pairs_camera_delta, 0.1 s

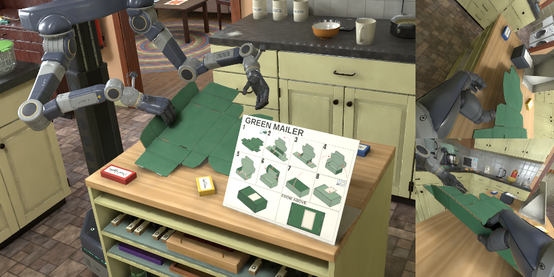R -140 -81 1890, 44 58 69, 88 -14 -45, 0, tips 21 42 123, 20 53 124, 4 50 125, -12 46 120, -27 51 109. L 176 -157 1964, -45 66 -60, -80 -60 -6, 60, tips 15 -9 124, 21 -84 125, 4 -84 125, -12 -85 122, -28 -87 110. Base. Camera 885, -9 -88 -46

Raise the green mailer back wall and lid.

R: position x=+0 y=+0 z=+0 rotation rx=+0.3 ry=+0.0 rz=+0.0 thumb thumb_x=+1 thumb_y=+37 thumb_z=-23 index index_x=-1 index_y=-26 index_z=-16 middle middle_x=+1 middle_y=-6 middle_z=-3 ring ring_x=+0 ring_y=-2 ring_z=-1 little little_x=+0 little_y=+0 little_z=+0 | L: position x=+1 y=+7 z=-5 rotation rx=+0.1 ry=+0.5 rz=+0.2 grip=+1 thumb thumb_x=+0 thumb_y=+0 thumb_z=+0 index index_x=+0 index_y=+0 index_z=+0 middle middle_x=+0 middle_y=+0 middle_z=+0 ring ring_x=+0 ring_y=+0 ring_z=+0 little little_x=+0 little_y=+0 little_z=+0
